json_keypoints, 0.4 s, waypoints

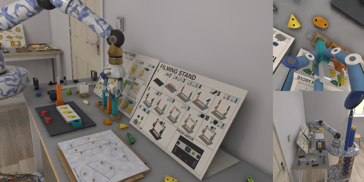R 523 -360 113, 1 0 -100, 1 100 0, 17, tips 0 -9 147, 18 10 147, -18 10 147. Base. Camera 86 -1207 476, 51 79 -33, 85 -53 4
{"arm": {"points": [522.7, -359.6, 233.0, 523.4, -378.5, 113.1, 523.6, -341.5, 112.9], "thumb": [0.0, -8.6, 147.1], "index": [17.5, 9.9, 146.9], "middle": [-17.9, 10.5, 147.1]}, "base": [0.0, 0.0, 0.000]}

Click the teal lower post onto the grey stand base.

{"arm": {"points": [522.7, -359.6, 232.9, 523.4, -370.0, 113.0, 523.5, -350.0, 112.9], "thumb": [0.0, 10.6, 134.7], "index": [-7.2, -4.5, 130.5], "middle": [8.1, -4.1, 130.7]}, "base": [0.0, 0.2, 0.000]}
